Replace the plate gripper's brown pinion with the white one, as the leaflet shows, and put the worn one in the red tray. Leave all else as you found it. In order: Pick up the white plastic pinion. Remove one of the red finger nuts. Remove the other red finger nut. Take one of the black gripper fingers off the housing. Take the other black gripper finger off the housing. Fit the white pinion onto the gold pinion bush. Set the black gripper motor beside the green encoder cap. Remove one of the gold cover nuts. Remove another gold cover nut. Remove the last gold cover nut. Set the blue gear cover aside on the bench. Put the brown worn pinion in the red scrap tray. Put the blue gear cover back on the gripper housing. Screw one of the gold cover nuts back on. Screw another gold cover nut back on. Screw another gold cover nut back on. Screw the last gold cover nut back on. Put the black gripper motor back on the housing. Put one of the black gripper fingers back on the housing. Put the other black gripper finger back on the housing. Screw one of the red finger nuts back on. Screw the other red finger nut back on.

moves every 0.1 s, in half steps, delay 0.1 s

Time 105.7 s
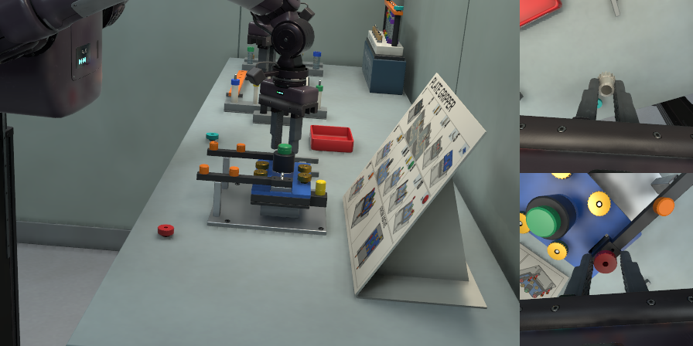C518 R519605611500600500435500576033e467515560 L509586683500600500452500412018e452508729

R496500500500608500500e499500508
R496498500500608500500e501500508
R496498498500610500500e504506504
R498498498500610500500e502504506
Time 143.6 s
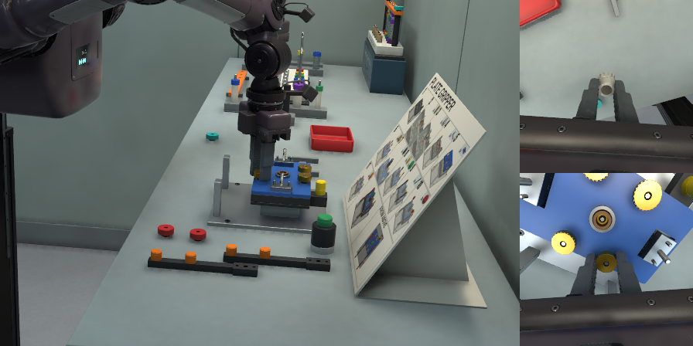C518 R507611587500600500558500419024e460517534 L509586683500600500452500412017e451508729

R498498500500390500500e497474518
R498498500500392500500
R498498500500392500500
R496498500500390500500e492474521
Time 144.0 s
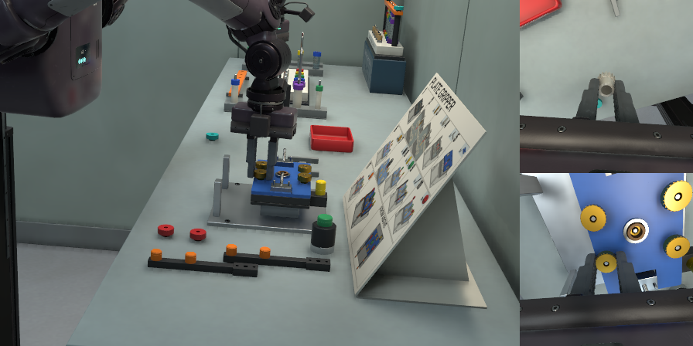C518 R508611587500600500599500488024e459511537 L509586683500600500452500412017e452508729

R496498500500390500500e497486514
R496498500500392500500e502500506
R496498500500392500500e502502502
R496498500500390500500e504504502
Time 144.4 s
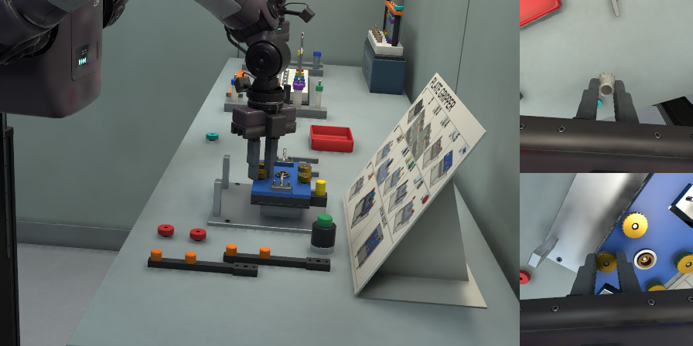C518 R508611587500600500575500566024e458508539 L509586683500600500452500412017e451508729

R496498500500390500500
R496498500500392500500e504504502
R496498500500392500500e504508498
R496498500500392502500e504504502
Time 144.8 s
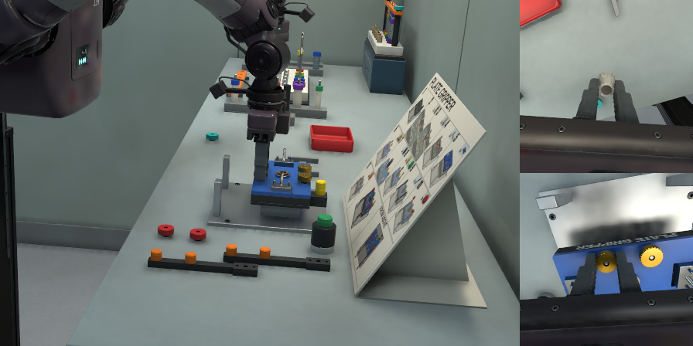C518 R508611587501600500501500600024e458508540 L509586683500600500452500412017e451508729

R496498500500390502500e504504502
R496498500500390500500
R496498500500392500500e502500504
R496498498500392500500e502502502
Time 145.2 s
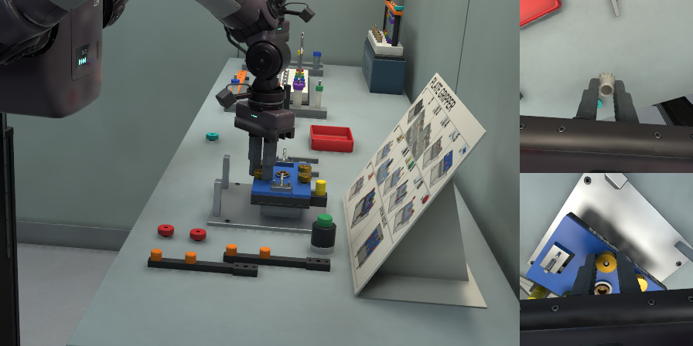C518 R508611587500600500427500568023e458507540 L509586683500600500452500412017e451508729

R496498498500390500500e504506500
R496498498500392500500e504504502
R496498498500392500500e502500504
R496498498500390500500
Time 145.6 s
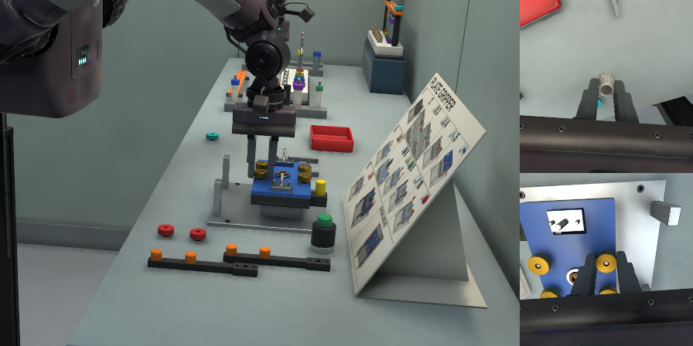C518 R508611587500600500400500491023e458507540 L509586683500600500452500412017e451508729

R496498498500390500500
R496498498500412500500
R498498498500456500500
hold
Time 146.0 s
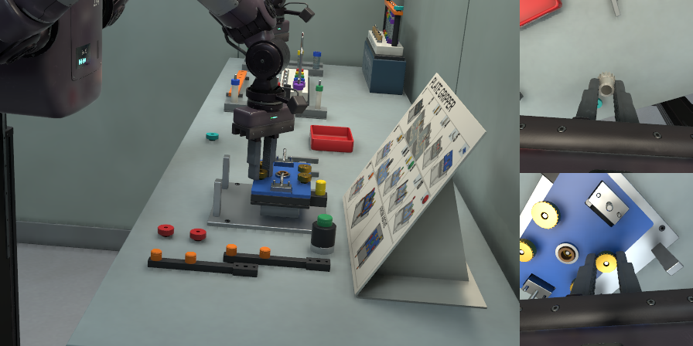C518 R507611587500600500430500429023e456504543 L509586683500600500452500412017e451508729

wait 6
R498498498500500500515
R498498498500500500510
hold
hold
hold
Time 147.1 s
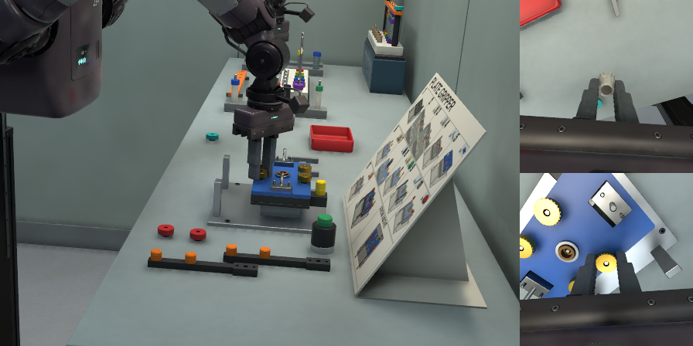C518 R507611587500600500431500428023e456504543 L509586683500600500452500412017e451508729

hold
R498498498500520500500
R498498498500564500500
R496500498500598500500
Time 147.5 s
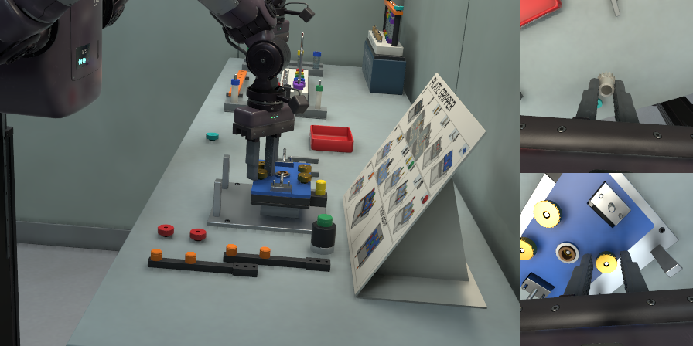C518 R508611587500600500426500432033e456504542 L509586683500600500452500412017e452508729

R496500498500608500500
R498500498500608500500
R498498500500608500500
R498498500500610500500
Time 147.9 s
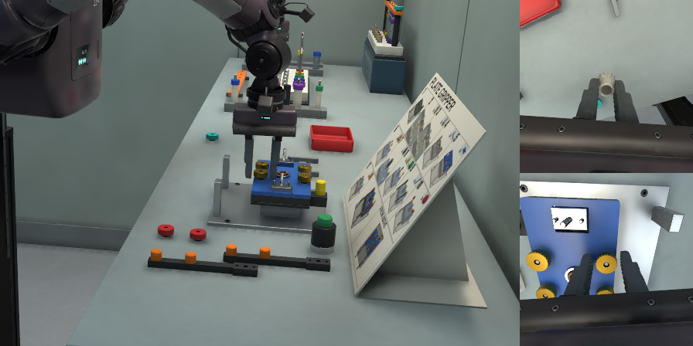C518 R508611587500600500400500504033e458510538 L509586683500600500452500412017e451508729

R498500498500610500500
R496500498500608500500e509522493
R496498498500608500500
R496498498500608500500
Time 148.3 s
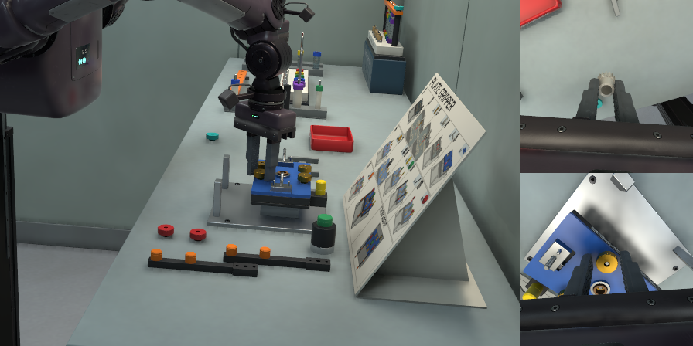C518 R508611587500600500436500577033e460516535 L509586683500600500452500412017e451508729

R498500500500608500500e506518498
R498500500500608500500e504504504
R498498498498610500500e504500506
R498498498500610500500e502498504
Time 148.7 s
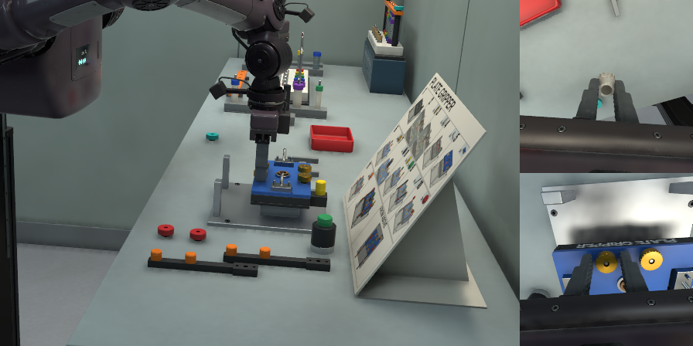C518 R508611587500600500514500599033e461519533 L509586683500600500452500412017e451508729

R498500500500608498500e502502502
R496498498500608500500e502500504
R496498498500608500500
R498498498500610500500e502502502
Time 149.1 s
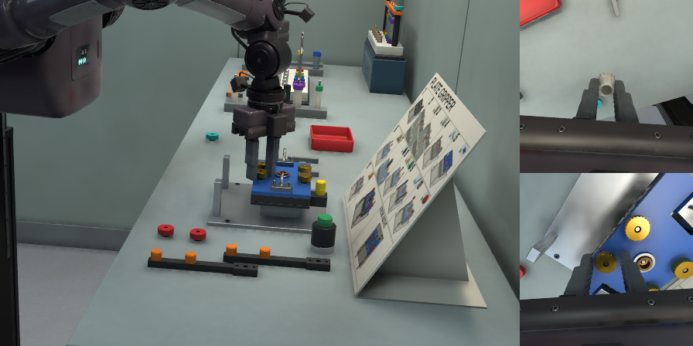C518 R508611587500600500583500556033e461518533 L509586683500600500452500412017e451508729

R498500498500610500500e502500504
R498498500500608500500e502496506
R496500500500608500500e504502504
R496498498500608500500e502498504
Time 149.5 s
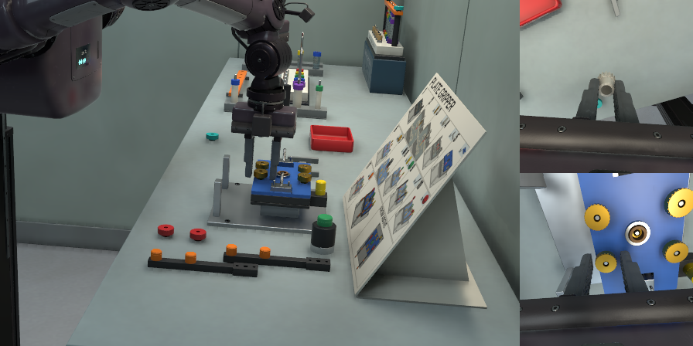C518 R508611587500600500597500476033e461518533 L509586683500600500452500412017e451508729

R498500498500610500500
R498498498500588500500e504512498
R498500498500544500500
hold
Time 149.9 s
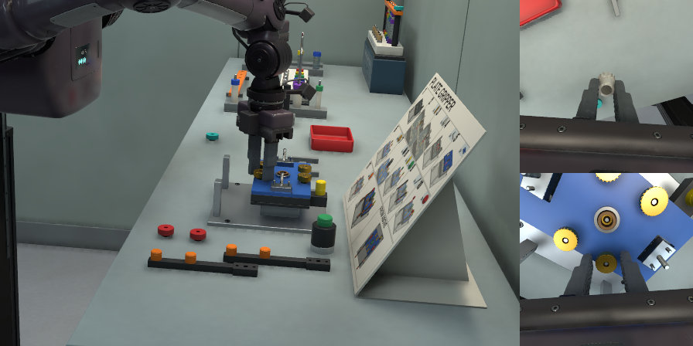C518 R508611587500600500553500415033e461520533 L509586683500600500452500412017e451508729

hold
hold
hold
R496498498502500500467
hold
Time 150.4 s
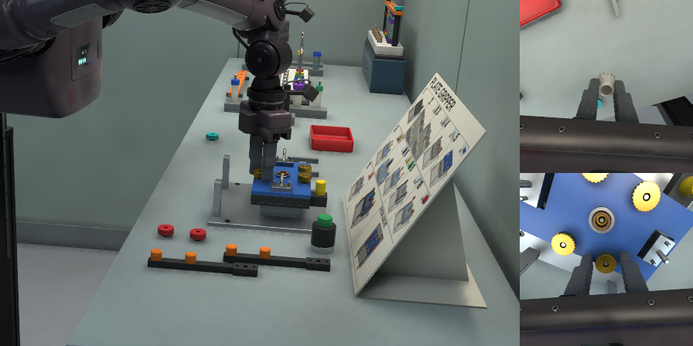C518 R508611587500600500549500413033e461520533 L509586683500600500452500412017e451508729

hold
hold
hold
hold
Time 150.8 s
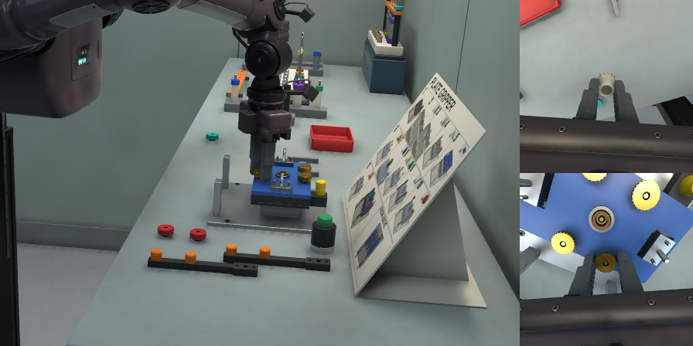C518 R508611587500600500549500413024e461520533 L509586683500600500452500412017e451508729

R498500498500494498500
R498500498500458498500
R498500498500416500500e499482514
R498500498500396500500
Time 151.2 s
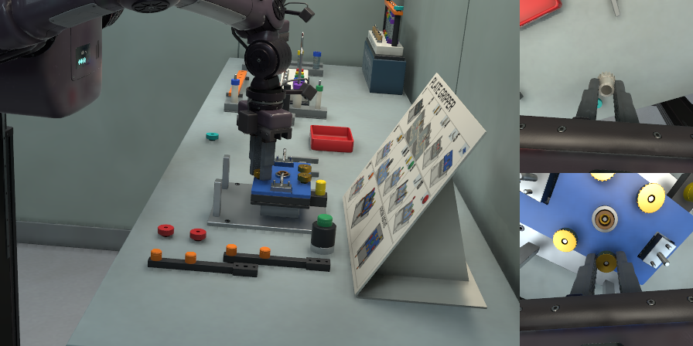C518 R508611587500600500560500420024e461519533 L509586683500600500452500412017e451508729

R498500498500392500500
R498500498500392500500e497476518
R498500498500390498500
R498500500500390498500
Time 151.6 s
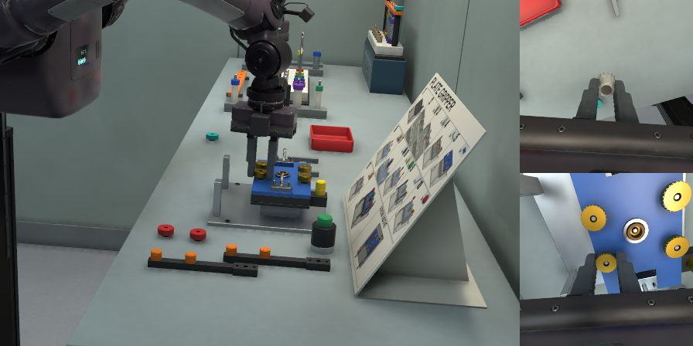C518 R508611587500600500599500489024e459514536 L509586683500600500452500412017e452508729

R498500498500392498500e494474522
R498500498500392498500
R496500498500390498500e499492510
R496500498500390498500e504504502
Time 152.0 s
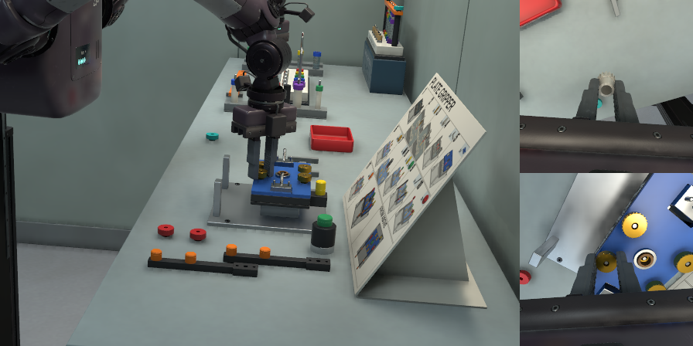C518 R508611587500600500575500566024e458508539 L509586683500600500452500412017e452508729

R496500498500392500500e504502502
R496500498500392500500e502500504
R496500498500390500500e502500506
R496500498500390500500e502504502
